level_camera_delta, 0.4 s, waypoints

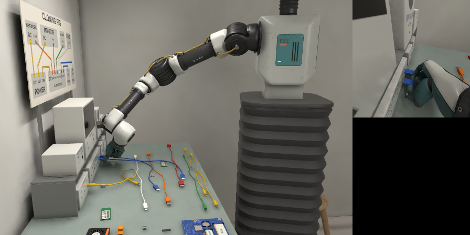R -319 447 1185, -51 86 2, -1 -3 100, 4, tips 18 33 107, 18 58 109, 6 45 63, -10 43 56, -22 42 51. Base. Camera 470, 0 21 98, 100 0 0

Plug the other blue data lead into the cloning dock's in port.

R493497500501505506496t504526483i506476481m500500501r500500500l501499500 B500500500
